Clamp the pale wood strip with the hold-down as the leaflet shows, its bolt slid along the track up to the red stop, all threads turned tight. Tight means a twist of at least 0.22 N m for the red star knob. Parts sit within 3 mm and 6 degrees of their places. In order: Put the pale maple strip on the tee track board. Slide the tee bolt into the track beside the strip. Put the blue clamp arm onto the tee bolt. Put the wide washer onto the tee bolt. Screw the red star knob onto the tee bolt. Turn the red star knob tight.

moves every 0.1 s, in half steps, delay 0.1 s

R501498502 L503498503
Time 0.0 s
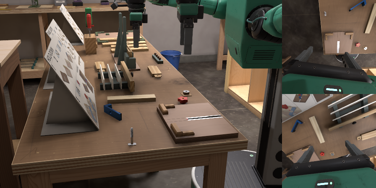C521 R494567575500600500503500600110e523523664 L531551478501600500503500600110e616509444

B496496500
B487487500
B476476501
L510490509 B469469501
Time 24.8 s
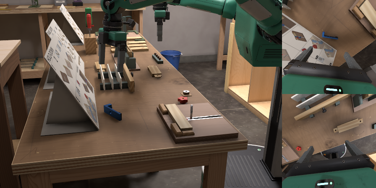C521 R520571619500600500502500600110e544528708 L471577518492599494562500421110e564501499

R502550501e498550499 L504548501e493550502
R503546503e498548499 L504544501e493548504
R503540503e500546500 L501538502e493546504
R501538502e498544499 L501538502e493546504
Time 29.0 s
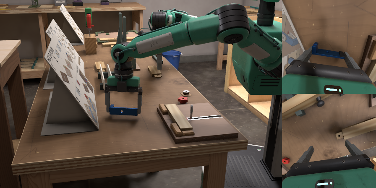C521 R520603619500600500502500600110e544560708 L483618513500599489600500497104e568534493

L522506495500440500500
L513510497500466500500
L506512500500488500510
hold
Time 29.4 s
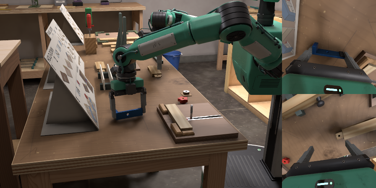C521 R520603619500600500502500600110e544560708 L488620511505599490591500542104e569533493

L501500502
hold
hold
L502498501
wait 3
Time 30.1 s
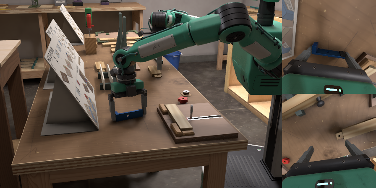C521 R520603619500600500502500600110e544560708 L488621511505599490591500542110e569533493

L502496501511500505500
L502494501526498513500
L502494499546498522500
L502494501565500529500
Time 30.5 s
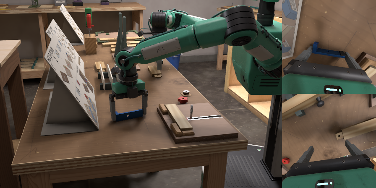C521 R520603619500600500502500600110e544560708 L488621512498600504591500542110e572535488

L502498499574500534500
L502498499572500533500
L503496497555500527500
L502496499535498517482
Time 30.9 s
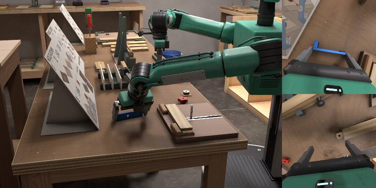C521 R520603619500600500502500600110e544560708 L488621511475580555591500542110e591557466

L501496502516498508500
hold
hold
hold
hold
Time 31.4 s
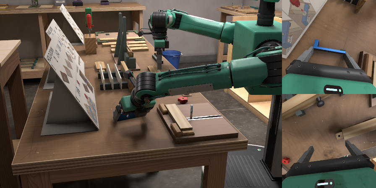C521 R520603619500600500502500600110e544560708 L488621511472575560591500542103e593560464

L502482501
L502460501
L507430498496492499500
L514412495491480496500
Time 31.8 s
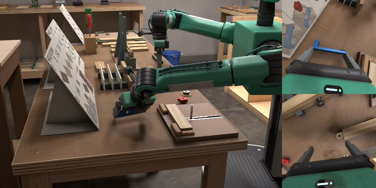C521 R520603619500600500502500600110e544560708 L488613510471575559589500545103e595558464

L528414487481458487500
L541428478473438478500
L550444474471426470500
L557460473472422464500
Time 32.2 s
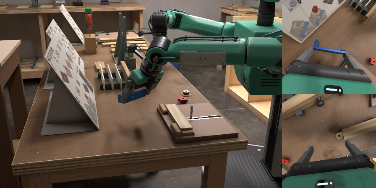C521 R520603619500600500502500600110e544560708 L494599507464586535568499573103e603549463

L559476474478420459500
L562486477484418457500
L563496479491418454500
L565502482498418454500
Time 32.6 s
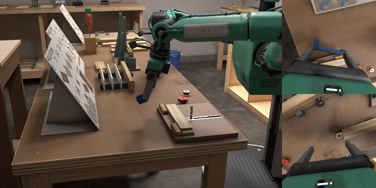C521 R520603619500600500502500600110e544560708 L509594501485599502506499600103e605530471

L566506486504418453500
L567508491512420456500e484478521
L564510494519420458500
L561512495525418461500
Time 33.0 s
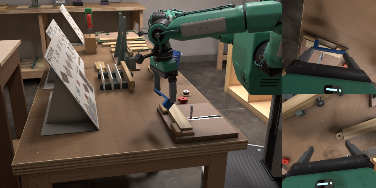C521 R520603619500600500502500600110e544560708 L521596498512599507454499589103e604525475

L559514497532418465500
L556512498536420472500
L550510499537426479500e562554454
L542506497535432484500e574558455
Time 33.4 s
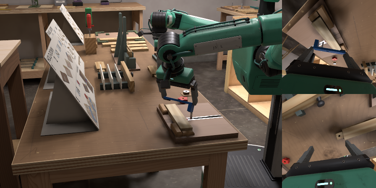C521 R520603619500600500502500600110e544560708 L533599497520589542411499546103e611532468

L536504497532438490500e578552464
L532506498530444495500e578536477
L528504497528448497500e575520489
L522502493523456500500e566512494
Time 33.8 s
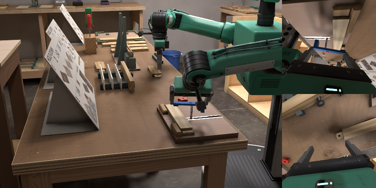C521 R520603619500600500502500600110e544560708 L540601497498572569400500497103e633543460

L518502494516468500500e553516495
L511500497510482501500e530516495
L506500500
hold
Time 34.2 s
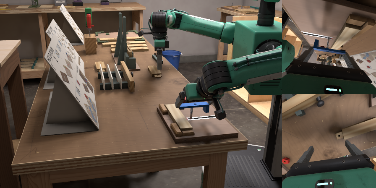C521 R520603619500600500502500600110e544560708 L542602496486566574402501481103e641545460

L501498502500500500500
hold
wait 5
L501498513
L499498527502502501500e498524491
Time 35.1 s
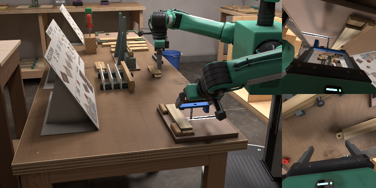C521 R520603619500600500502500600110e544560708 L542602496486566574402501481103e641545460

L497500536e493540486
L497500536502502501500e491544485
L500502525502502501500e495538488
L501504513e494528492
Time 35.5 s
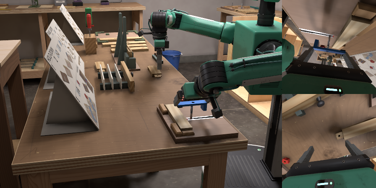C521 R520603619500600500502500600110e544560708 L541603503487565575402501483103e641552457

L501506504
L502506501
L504506501
L504506501
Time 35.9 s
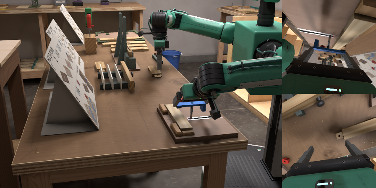C521 R520603619500600500502500600110e544560708 L541604504488565575401501483103e640554457

L501504502
hold
hold
L502496501
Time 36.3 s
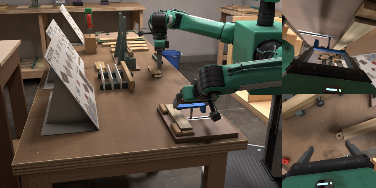C521 R520603619500600500502500600110e544560708 L541606504488565575401501483103e640554457

L502498501
L502508501
L502520499
L502524499
L502522499
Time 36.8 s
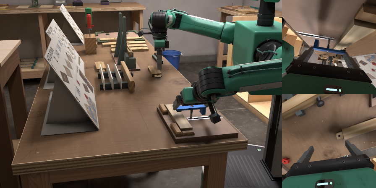C521 R520603619500600500502500600110e544560708 L541609504487565575401501483103e640555456

L503514503
L503506505
L500504506
L500504508
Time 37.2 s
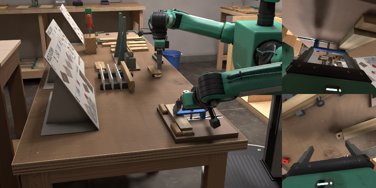C521 R520603619500600500502500600110e544560708 L541611504488565575401501483103e639556456

L500504506
L502500501
hold
hold
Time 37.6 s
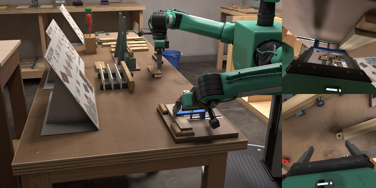C521 R520603619500600500502500600110e544560708 L541612504488565575401501483103e639556456

hold
L501498502498500499510
hold
L503496503
L504496501499500502500
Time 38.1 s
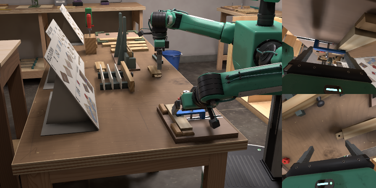C521 R520603619500600500502500600110e544560708 L541612504488565575401502483110e639556456

hold
hold
hold
hold
R502492517 L502480501
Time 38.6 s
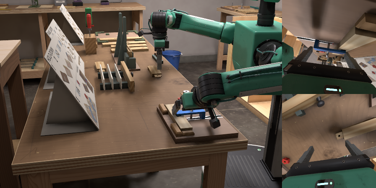C521 R520603619500600500502500600110e544560708 L541611504488565575401501483110e640555456

R502482538 L502460501500502500460
R504468565 L504436509496508499460
R504460578 L507426520490516499460
R503470559 L507452529490520499463
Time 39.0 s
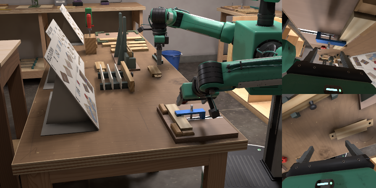C521 R520597631500600500502500600110e548559719 L541600506492568573401501489059e639555456

R501486527 L505488530490520499500
R501494511500500500500 L503506528492518500500
R501494511 L505506528492518500500
R503494513 L508502531490520499500e449604489
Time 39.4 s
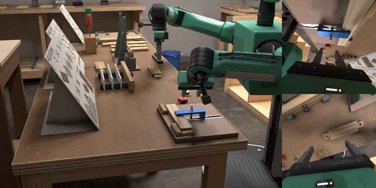C521 R520595635500600500502500600110e550558722 L542599511501572569400501501041e634561455

R503494513 L507504529490518499500e434656493
R501494511 L506508524492516500500e434654506
R502494509 L507510535487524503500e418624520
L509514554480536505500
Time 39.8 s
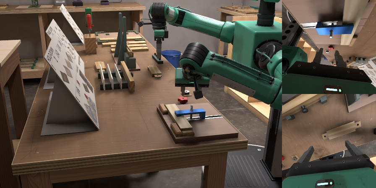C521 R520594637500600500502500600110e551558723 L543600516510577563401501515041e622587454

L507516568478544507500
L504520578475552510500e389542543
L504524588471560515500e389506545
L504524596470564521500e393484544
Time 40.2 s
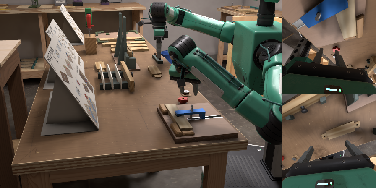C521 R520594637500600500502500600110e551558724 L543605532523588541413500549041e600603462

L501524598473566524500e399474548
L499522599476566527500e404464549
L496522600481566532500e415450548
L495520592486560531500e428448545
